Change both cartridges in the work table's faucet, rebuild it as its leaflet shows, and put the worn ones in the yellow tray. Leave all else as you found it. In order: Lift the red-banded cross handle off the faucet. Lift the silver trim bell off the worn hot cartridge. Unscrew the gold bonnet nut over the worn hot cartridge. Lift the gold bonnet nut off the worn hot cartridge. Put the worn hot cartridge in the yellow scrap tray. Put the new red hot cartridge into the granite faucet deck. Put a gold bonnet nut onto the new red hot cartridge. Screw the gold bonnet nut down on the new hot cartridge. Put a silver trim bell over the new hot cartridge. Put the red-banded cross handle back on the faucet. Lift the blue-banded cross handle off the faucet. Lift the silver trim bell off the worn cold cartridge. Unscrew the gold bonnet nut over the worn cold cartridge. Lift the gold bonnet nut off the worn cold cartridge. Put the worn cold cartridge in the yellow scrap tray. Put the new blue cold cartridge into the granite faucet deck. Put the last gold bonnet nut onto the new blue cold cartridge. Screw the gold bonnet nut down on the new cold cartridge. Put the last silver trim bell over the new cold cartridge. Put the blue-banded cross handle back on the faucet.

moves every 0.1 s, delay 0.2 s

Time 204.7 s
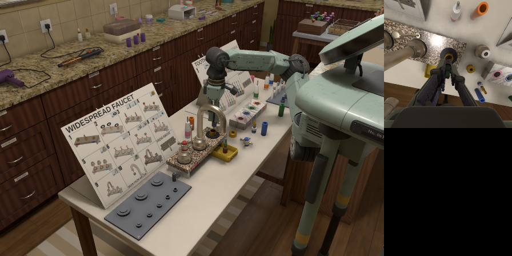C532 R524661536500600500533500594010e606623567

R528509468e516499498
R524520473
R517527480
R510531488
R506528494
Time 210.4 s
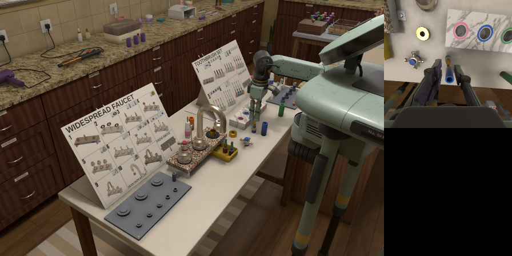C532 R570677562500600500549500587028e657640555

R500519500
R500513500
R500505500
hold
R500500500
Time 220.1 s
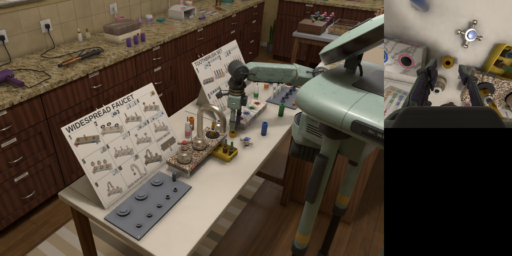C532 R545685555500600500468500405048e633640568

R500520499
R500513500
R500506500
hold
hold
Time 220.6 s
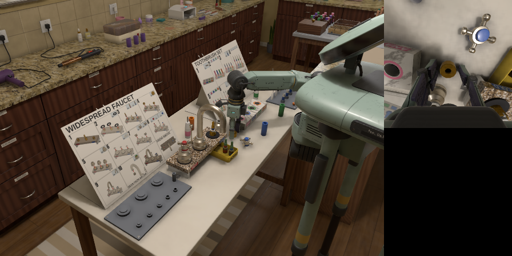C532 R545694555500600500468500405048e634644569

R500500500500500500476
hold
hold
hold
hold
hold
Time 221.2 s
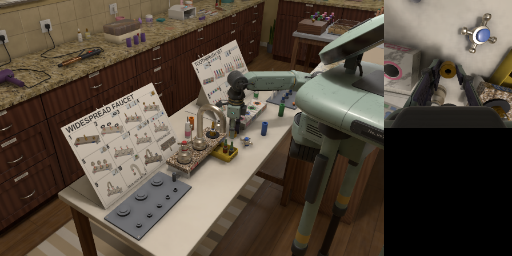C532 R545694555500600500468500405034e634644569

hold
hold
R500498500
R500490500500499500500
R500481500500496500500
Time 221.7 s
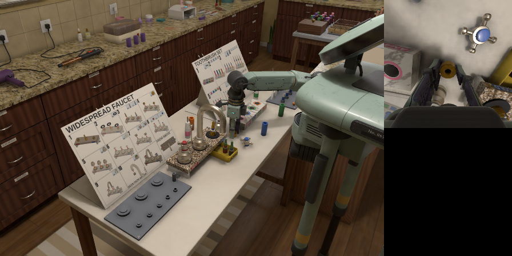C532 R545694555500600500468500405034e634644569

R499476500500484500500
R499473500500470500500e497486497
R498473499499461500500e496485497
R498473498500457500500e496483496
R497476497500457500500e493490499
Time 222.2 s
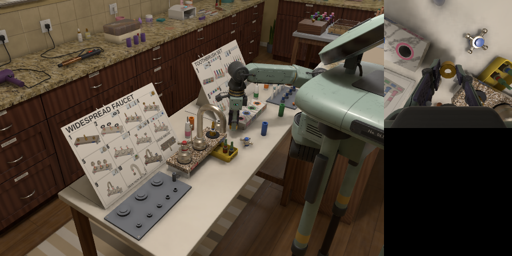C532 R545681555500600500508500400034e633638568

R496478497500457500500e491492500
R495481496500457500500e490492500
R494481496500457500500e488495502
R492482494500456500500e487492501
R491483494500456500500e485495502
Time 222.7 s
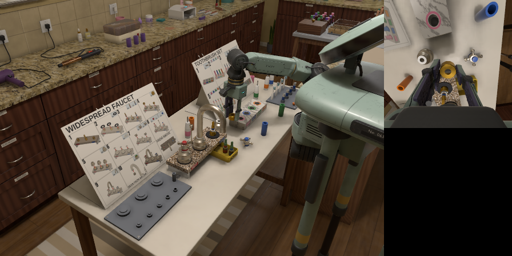C532 R543669553500600500578500438034e628634568

R490485493500457500500e485493501
R488487492500458500500e483494502
R487489490500458500500e481496503
R486490489500457500500e481494501
R484493489500456500500e478499503
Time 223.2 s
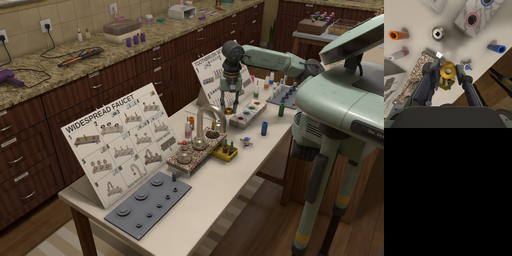C532 R537661550500600500600500507034e621631569

R483495488500456500500e479496501
R482498487500457500500e478499502
R482500486500458501500e478500502
R482505487500459501500e480501502
R483511488500461500500e478508504
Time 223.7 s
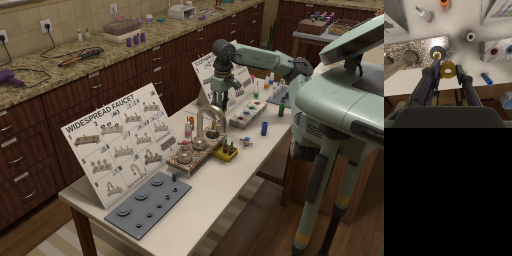C532 R528658543500600500562500579034e609629570

R488517491500469500500e482516506
R494521495500478501500e491518506
R498518499500489501500e501511504
R500513500500496500500e504502501
R500506500e503497499
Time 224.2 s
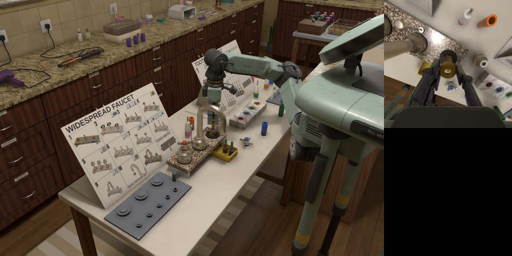C532 R522666538500600500509500600034e600634572

hold
hold
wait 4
R500501500
R500504500
R500505501
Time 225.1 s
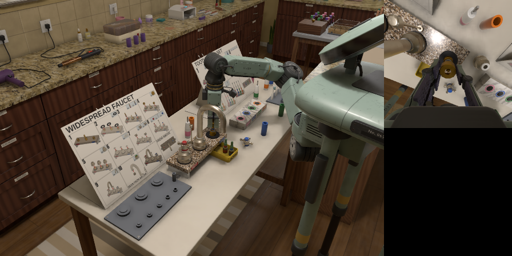C532 R521669538500600500508500600034e601634572

R500505501
R500505500
R500505500
R500505500
R500506500
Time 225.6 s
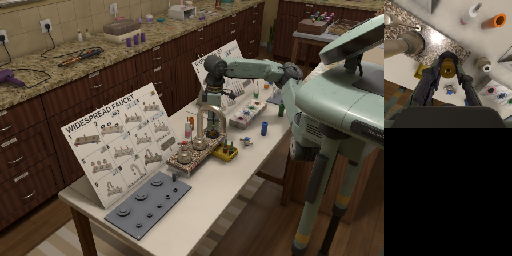C532 R521672538500600500508500600034e601636573

R500505500
R500505500
R500505500
R500505500
R500504500
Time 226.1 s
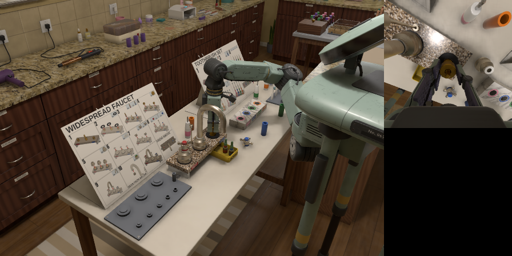C532 R521675538500600500508500600034e601637573

R500503500
R500503500
R500502500
R500502500
R500503500
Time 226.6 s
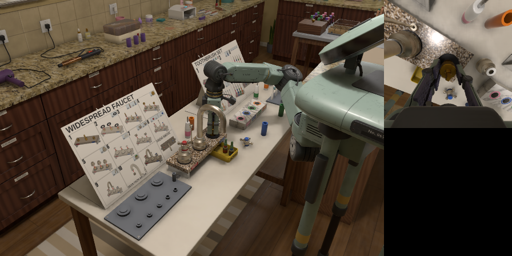C532 R521677538500600500508500600034e602639574

R500503500
hold
R500500500
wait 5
R500500500500507500500
R500500500500517500500
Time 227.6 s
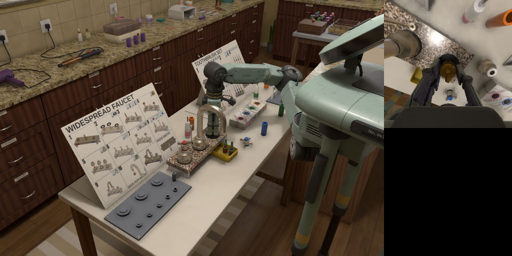C532 R521678538500600500508500600034e602639574

R500500500500526500500
R500500500500534500500
R500500499500544500500
R500500499500551500500
R500500499500553500500e505487495
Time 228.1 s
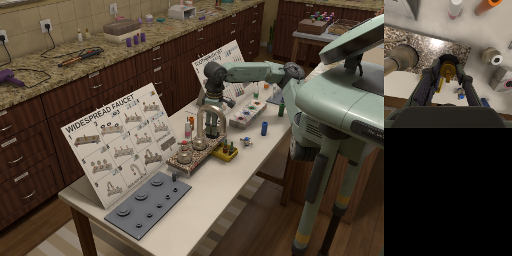C532 R521678539500600500544500590034e603635572

R500500499500555500500e502493497
R500500499500553500500e500498499
R500500498500553500500e499502501
R500500498500555500500e499500500
R500500498500554500500e498501500
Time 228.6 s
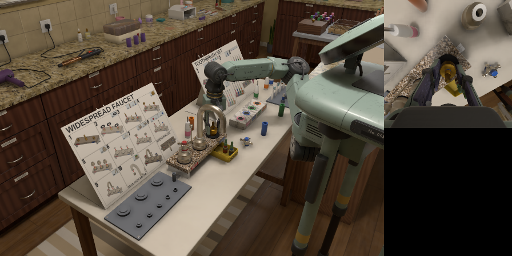C532 R522678539500600500600500502034e606629570

R499500498500554500500e499500500
R499500498500553500500e498500500
R499500498500554500500e498502501
R499500498500555500500e499499500
R498500498500553500500e498501501
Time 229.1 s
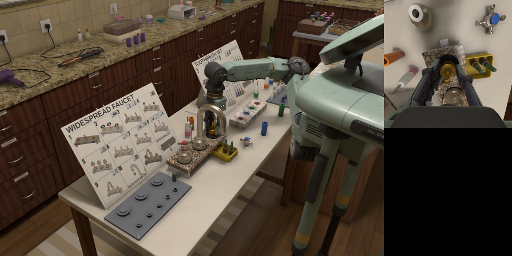C532 R522678539500600500562500421034e606629570

R498500498499553500500e498500500
R498500499500554500500e499500500
R498500499500554500500e498503501
R498500499500554500500e498500500
R498500499500554500500e498502501
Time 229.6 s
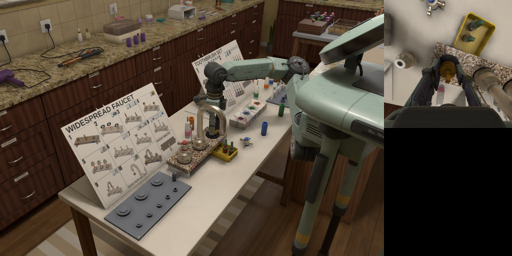C532 R522678538500600500455500411034e605629570

R498500500500555501500e501497499
R498500500500554500500e500497499
R498500500500554500500e500499500
R498500500500553500500e500500500
R499500500500554500500e502493497
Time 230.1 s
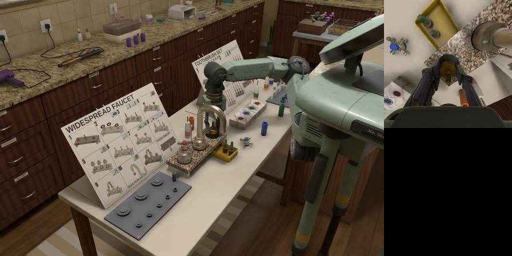C532 R522678538500600500400500493034e605628570

R499500500500551500500e501497499
R499500500500532500500e499504502
R499500500500511500500
hold
hold
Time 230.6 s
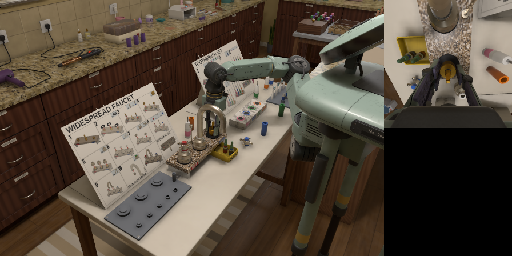C532 R521678538500600500425500566034e606627570

R499500500500500500510
hold
hold
hold
R500500500500488500500
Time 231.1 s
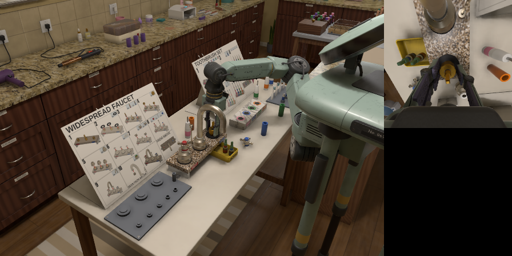C532 R521678538500600500425500567044e606627570

R500500500500467500500
R500500500500453500500
R500500500500450500500e492525509
R500500500500448500500e496514505
R500500500500448500500e498506502
